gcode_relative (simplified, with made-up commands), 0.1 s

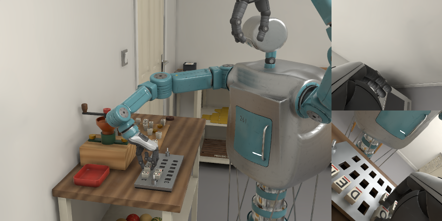R 514 -130 895, 0 1 -100, -77 64 0, 10, tips 15 29 124, 16 63 125, 7 45 64. L 451 300 1406, 0 0 -100, -100 0 0, 45, tips 15 -17 124, 21 -77 125, 4 -77 125. Base. Camera 985 899 1471, -45 -84 -30, -89 47 1

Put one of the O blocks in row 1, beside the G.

T1 G91 G1 X0.0 Y0.0 Z-3.0 A0.0 B0.0 C0.0 S0.0
T2 G91 G1 X0.0 Y0.0 Z0.0 A0.0 B0.0 C0.0 S44.7
